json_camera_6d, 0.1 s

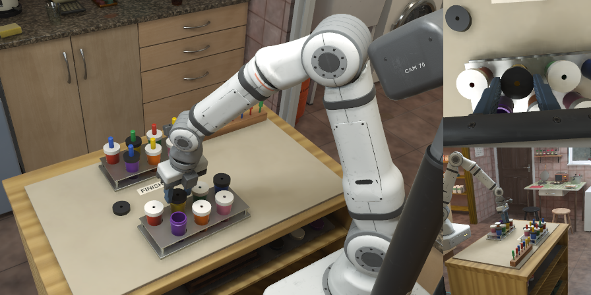R -107 114 1176, -17 67 73, 82 -31 48, 44. Base. Camera 1815, 5 -79 -61
{"arm": {"position": [-0.107, 0.114, 1.176], "rotation": [-0.543, -0.679, 0.494, 0.822, -0.310, 0.477], "gripper": 0.044}, "base": [0.000, 0.000, 0.000]}

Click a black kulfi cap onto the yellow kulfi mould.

{"arm": {"position": [-0.108, 0.119, 1.180], "rotation": [-0.543, -0.679, 0.494, 0.822, -0.311, 0.477], "gripper": 0.035}, "base": [0.000, 0.000, 0.000]}
